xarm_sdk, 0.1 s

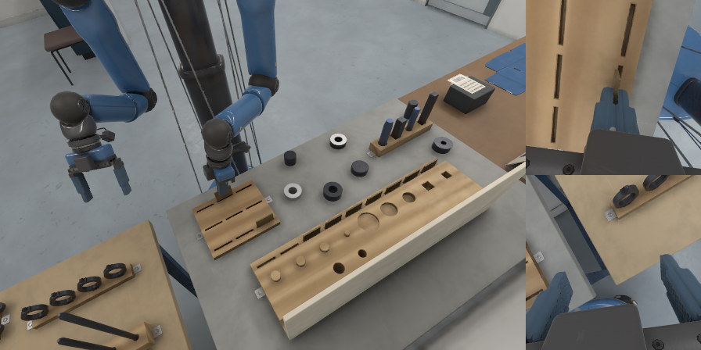R 416 -261 205, 50 0 -87, 0 -100 0, 94. L 375 19 69, 6 -17 -98, -94 -34 0, 3. Base. Camera 886 148 760, -62 0 -79, 15 98 -11
right.set_servo_cartesian([415.6, -261.1, 204.9, -180.0, -30.0, -0.1])
right.set_gripper_position(850)
left.set_servo_cartesian([375.0, 19.3, 69.3, -179.8, -10.4, -70.0])
left.set_gripper_position(27)
base.move(0.0, 0.0, 0.0)

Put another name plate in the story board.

left.set_servo_cartesian([404.9, 43.3, 89.0, -179.9, -10.3, -69.9])
left.set_gripper_position(1)
base.move(0.1, -0.1, 0.0)
